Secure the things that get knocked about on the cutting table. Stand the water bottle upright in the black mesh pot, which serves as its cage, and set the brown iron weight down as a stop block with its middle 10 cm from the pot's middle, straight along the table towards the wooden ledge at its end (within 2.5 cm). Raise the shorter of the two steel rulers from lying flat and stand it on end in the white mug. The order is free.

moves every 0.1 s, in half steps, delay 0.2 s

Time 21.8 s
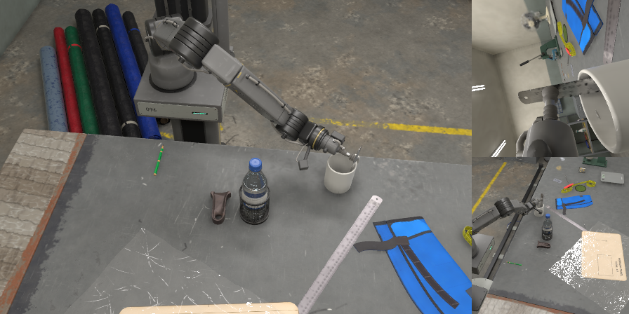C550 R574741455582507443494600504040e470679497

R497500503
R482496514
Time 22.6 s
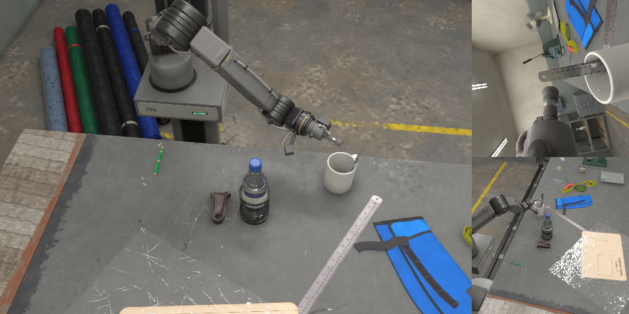C550 R563731463582507443494600504040e461666503

hold
hold
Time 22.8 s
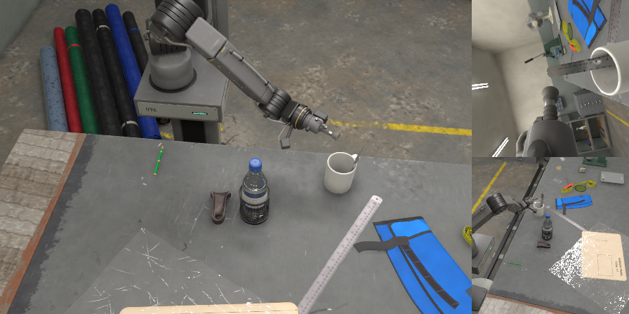C550 R562728463582507443494600504040e460664504

hold
hold
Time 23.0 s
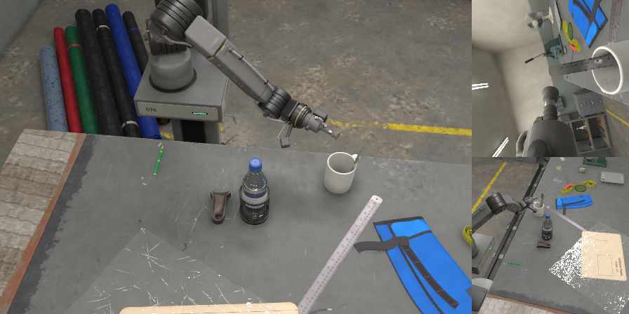C550 R562728463582507443494600504040e460664505

hold
hold
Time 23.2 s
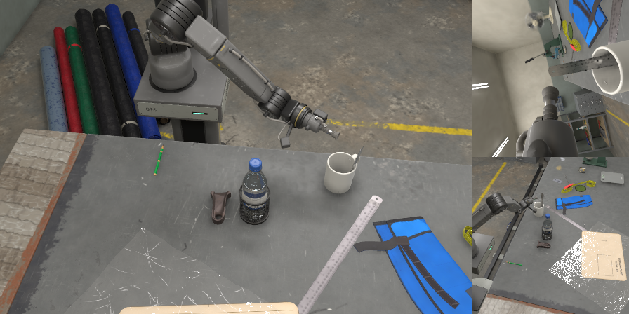C550 R562728463582507443494600504040e460664504

hold
hold
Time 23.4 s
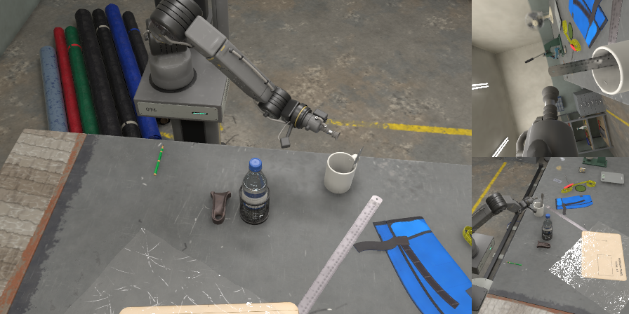C550 R562728463582507443494600504040e460664504

hold
hold
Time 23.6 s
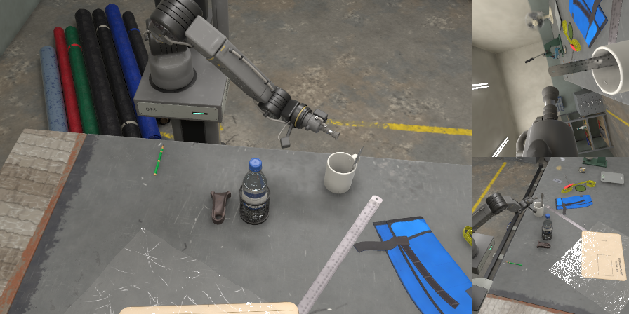C550 R562728463582507443494600504040e460664504

done
